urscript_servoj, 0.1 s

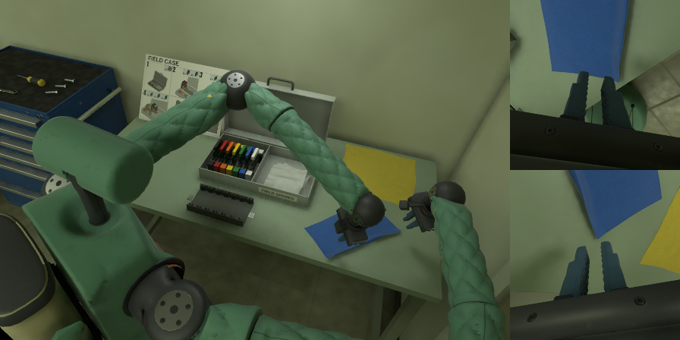R joints 103 65 -102 97 -76 72 62, 821 -440 954, 18 28 -94, 51 79 33, 16. L joints 112 -10 -106 90 103 -88 62, 619 -312 954, 18 28 -94, -51 -80 -33, 17. Torso joints 565. Base. Camera -61 -563 1835, 54 50 -68, 70 -71 3
servoj([1.7915, 1.1365, -1.7755, 1.6884, -1.3301, 1.2481, 1.0837]) # right
rq_move(218) # right
servoj([1.9595, -0.1724, -1.8531, 1.5725, 1.8010, -1.5397, 1.0894]) # left
rq_move(216) # left
set_torso([0.565])
set_base([0.000, 0.000, 0.0000])

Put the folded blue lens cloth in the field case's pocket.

servoj([1.8406, 1.1187, -1.8125, 1.7126, -1.3734, 1.3028, 1.2450]) # right
servoj([1.9441, -0.0950, -1.8263, 1.6123, 1.7742, -1.4932, 0.9631]) # left
set_torso([0.566])
set_base([0.000, 0.000, 0.0007])
